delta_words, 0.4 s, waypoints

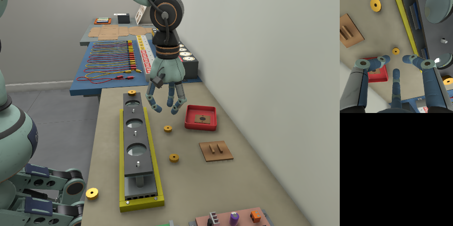R -2 328 568, 1 100 1, -72 0 70, 33, tips 0 -25 146, 21 12 146, -21 12 146. Base. Camera 414, 1 52 85, 100 -1 0

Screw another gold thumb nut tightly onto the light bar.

R right 1 down 53 ccw 18 close 1t500500500i500500500m501500500 B500500500
